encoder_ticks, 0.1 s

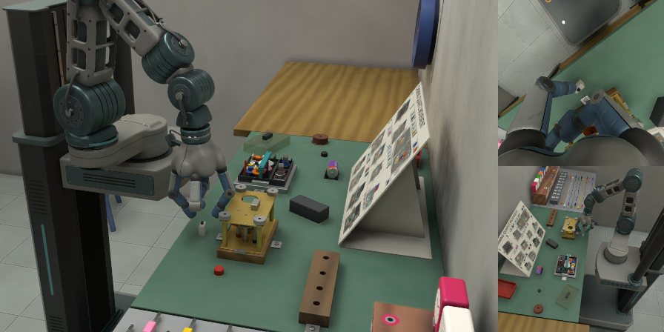R joints 102 -90 1 138 -2 37 -21, 297 -208 54, 7 2 -100, 98 18 7, 32, tips 0 -25 157, -23 0 98, 0 26 158, -21 0 124. Torso joints 534. Base. Camera 650 -1205 617, -23 89 -40, 97 26 2
3205,1029,2060,3617,2021,2470,1807,32,0,-25,157,-23,0,98,0,26,158,-21,0,124,534,0,0,2048

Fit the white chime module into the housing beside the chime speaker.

3206,1025,2062,3620,2026,2464,1809,32,0,-25,157,-23,0,98,0,26,157,-21,0,124,533,0,0,2048
